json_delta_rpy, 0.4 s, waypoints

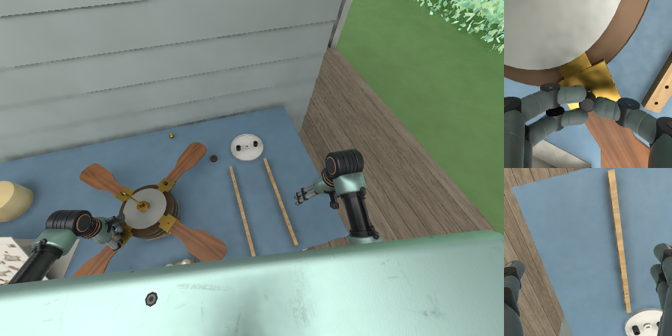R 358 -270 246, 0 0 -100, 0 100 0, 126, tips 0 -75 146, 12 74 147, -12 74 147. L 324 471 151, 7 4 -100, -91 -42 -8, 5, tips 0 13 130, 12 -10 132, -12 -7 130. Base. Camera 118 -6 917, 50 -5 -87, -10 -99 0

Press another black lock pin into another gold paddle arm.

{"right": {"position": {"x": -0.2, "y": 0.0, "z": 0.1}, "rotation": {"roll": 0.0, "pitch": -0.1, "yaw": 0.0}, "thumb": {"thumb_x": 0.0, "thumb_y": 0.1, "thumb_z": 0.0}, "index": {"index_x": 0.0, "index_y": -0.1, "index_z": 0.0}, "middle": {"middle_x": 0.0, "middle_y": -0.1, "middle_z": 0.0}}, "left": {"position": {"x": 0.2, "y": 2.0, "z": 0.0}, "rotation": {"roll": -0.5, "pitch": 0.2, "yaw": -0.7}, "grip": 0.00, "thumb": {"thumb_x": 0.0, "thumb_y": -14.0, "thumb_z": -8.0}, "index": {"index_x": 0.0, "index_y": 15.9, "index_z": -11.0}, "middle": {"middle_x": 0.0, "middle_y": 10.0, "middle_z": -6.0}}, "base": {"forward": -0.2, "left": 0.2, "turn_left": 0.0}}
